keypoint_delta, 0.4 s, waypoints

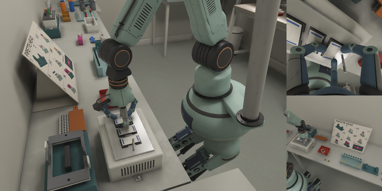R -74 506 554, 2 100 0, -31 0 95, 39, tips 0 -30 133, 23 13 132, -23 13 132. Base. Camera 587, 0 59 81, 100 0 0

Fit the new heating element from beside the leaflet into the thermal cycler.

R500499500501500496499500504t500499500i504502500m496502500 B500500500
